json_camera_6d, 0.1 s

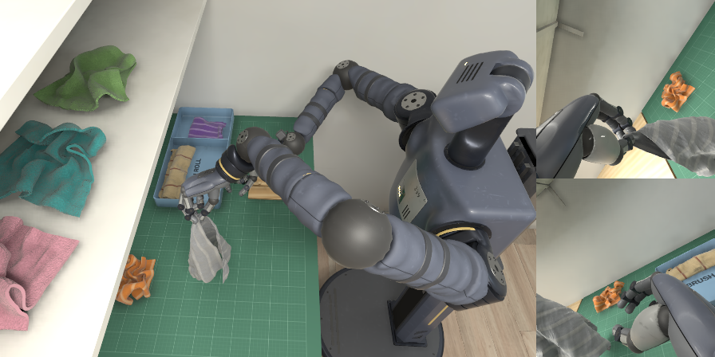R -94 32 1101, -36 89 -28, -92 -30 24, 23, tips 15 28 124, 23 66 125, 6 66 125, -10 40 66, -21 39 60. L -155 86 851, -13 90 42, 99 15 -2, 0, tips 16 -44 122, 24 -55 124, 6 -53 124, -10 -43 56, -22 -42 51. Base. Camera 1840, 0 -63 -78
{"right": {"position": [-0.094, 0.032, 1.101], "rotation": [-0.128, -0.348, -0.929, -0.923, -0.300, 0.240], "gripper": 0.023, "thumb": [0.015, 0.028, 0.124], "index": [0.023, 0.066, 0.125], "middle": [0.006, 0.066, 0.125], "ring": [-0.010, 0.040, 0.066], "little": [-0.021, 0.039, 0.060]}, "left": {"position": [-0.155, 0.086, 0.851], "rotation": [0.080, -0.411, 0.908, 0.988, 0.154, -0.017], "gripper": 0.000, "thumb": [0.016, -0.044, 0.122], "index": [0.024, -0.055, 0.124], "middle": [0.006, -0.053, 0.124], "ring": [-0.010, -0.043, 0.056], "little": [-0.022, -0.042, 0.051]}, "base": [0.000, 0.000, 0.000]}

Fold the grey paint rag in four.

{"right": {"position": [-0.094, 0.032, 1.101], "rotation": [-0.129, -0.349, -0.928, -0.923, -0.300, 0.241], "gripper": 0.024, "thumb": [0.015, 0.028, 0.124], "index": [0.023, 0.066, 0.125], "middle": [0.006, 0.066, 0.125], "ring": [-0.010, 0.040, 0.066], "little": [-0.021, 0.039, 0.060]}, "left": {"position": [-0.155, 0.085, 0.852], "rotation": [0.021, -0.398, 0.917, 0.995, 0.094, 0.018], "gripper": 0.000, "thumb": [0.016, -0.049, 0.120], "index": [0.023, -0.052, 0.123], "middle": [0.006, -0.051, 0.123], "ring": [-0.010, -0.042, 0.056], "little": [-0.022, -0.041, 0.051]}, "base": [0.000, 0.000, 0.000]}
